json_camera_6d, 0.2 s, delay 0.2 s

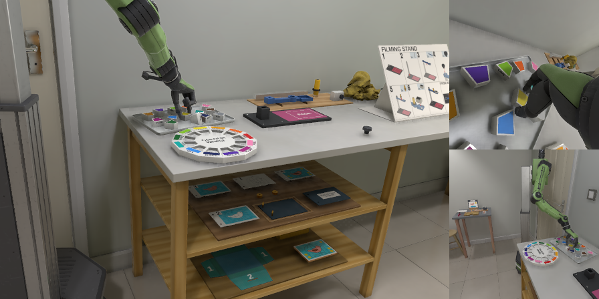R -148 -138 1523, 14 95 28, 46 -31 83, 28, tips 15 17 124, 15 76 126, 6 44 74, -10 40 66. Base. Camera 488, 6 -92 -38
{"arm": {"position": [-0.148, -0.138, 1.523], "rotation": [-0.876, -0.008, 0.481, 0.459, -0.315, 0.831], "gripper": 0.028, "thumb": [0.015, 0.017, 0.124], "index": [0.015, 0.076, 0.126], "middle": [0.006, 0.044, 0.074], "ring": [-0.010, 0.040, 0.066]}, "base": [0.000, 0.000, 0.000]}

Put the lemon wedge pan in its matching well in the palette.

{"arm": {"position": [-0.148, -0.136, 1.524], "rotation": [-0.875, -0.010, 0.484, 0.462, -0.314, 0.830], "gripper": 0.004, "thumb": [0.016, 0.027, 0.124], "index": [0.016, 0.063, 0.124], "middle": [0.006, 0.044, 0.074], "ring": [-0.010, 0.041, 0.066]}, "base": [0.000, 0.000, 0.000]}
